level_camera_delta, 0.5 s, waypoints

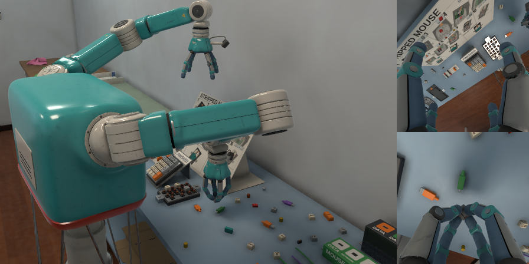R 62 625 1030, 1 100 -1, 23 -1 -97, 10, tips 0 -11 124, 12 0 123, 0 13 124, -12 0 124. L 9 296 1336, 0 100 0, 57 0 -82, 126, tips 0 73 123, 73 0 123, 0 -73 123, -73 0 123. Base. Camera 702, 0 37 93, 100 -1 0

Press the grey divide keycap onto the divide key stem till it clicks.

R431498603501597500490t500509495i491500495m500487494r512500494 L500500500 B500500500
